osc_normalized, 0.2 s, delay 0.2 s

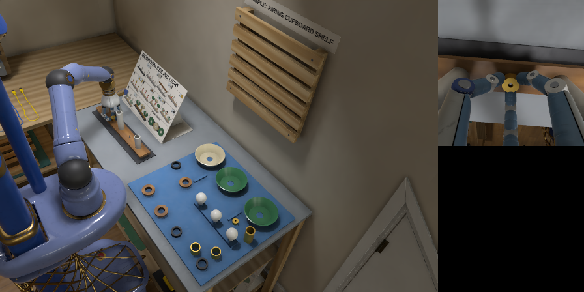R 367 456 49, 0 0 -100, -35 -94 0, 20, tips 0 -19 146, 16 8 146, -15 8 146. Base. Camera -52 -881 1200, 46 54 -70, 81 -58 8

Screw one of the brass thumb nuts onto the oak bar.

[0.000, 0.000, 0.000, 0.000, 0.000, 0.000, 0.64, 0.000, -0.019, 0.002, 0.009, 0.009, 0.002, -0.008, 0.004, 0.001, 0.000, 0.000, 0.000]
